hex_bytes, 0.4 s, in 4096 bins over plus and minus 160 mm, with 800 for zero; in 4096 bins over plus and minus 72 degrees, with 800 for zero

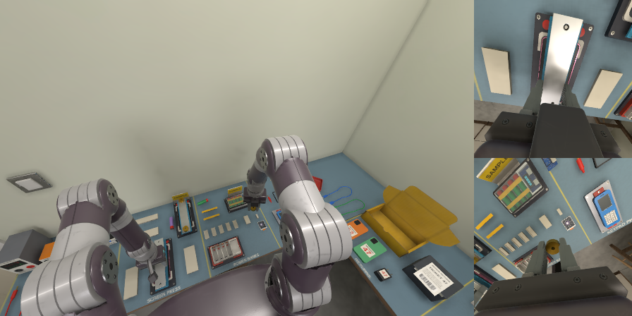R 76 722 421, 0 100 0, 100 0 -7, 26. L -332 836 215, 0 100 -1, 94 0 35, 40. Base. Camera 887, 0 69 72, 100 0 0

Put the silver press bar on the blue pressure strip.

800800800800800800C7C8017FB891800800800A5E800800800
